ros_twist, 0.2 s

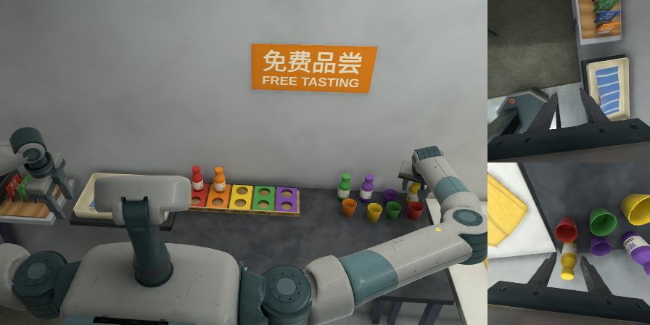R 712 -688 72, 47 -17 -86, 35 94 0, 60. L 438 399 189, 18 0 -98, 98 -1 18, 59. Base. Camera -409 -211 1076, 77 7 -63, 8 -100 -1

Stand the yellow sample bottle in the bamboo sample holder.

right_twist: {linear: {x: 0.015, y: -0.006, z: -0.029}, angular: {x: 0.00, y: 0.00, z: 0.00}}
right_gripper: {position: 0.060}
left_twist: {linear: {x: 0.000, y: 0.000, z: 0.000}, angular: {x: 0.00, y: 0.00, z: 0.00}}
left_gripper: {position: 0.059}
cmd_vel: {linear: {x: 0.000, y: 0.000}, angular: {z: 0.00}}
